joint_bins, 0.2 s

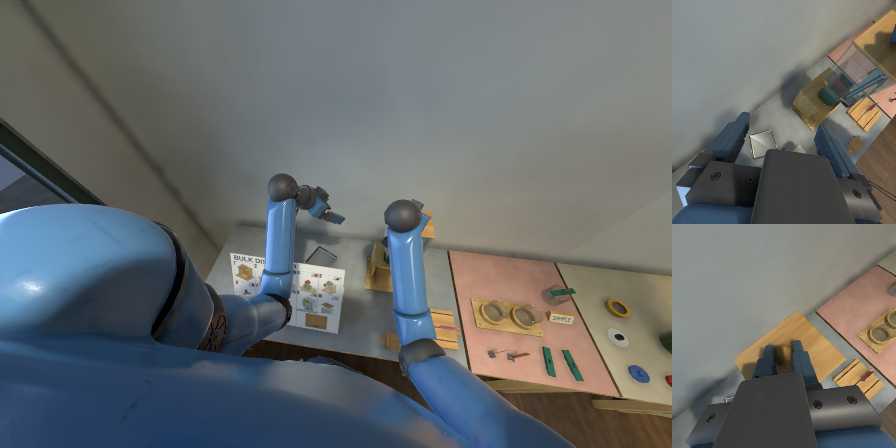R joints -32 23 109 -32 -96 33, 603 -25 429, 69 -18 -70, -26 -97 0, 27. L joints 16 13 123 31 -105 -34, 550 233 404, 53 -37 -77, -58 -82 0, 94. Torso joints 815. Base. Camera 99 29 973, 56 23 -79, 39 -92 0

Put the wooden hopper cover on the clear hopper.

128 128 128 128 128 128 119 128 128 128 128 128 128 254 128 128 128 128
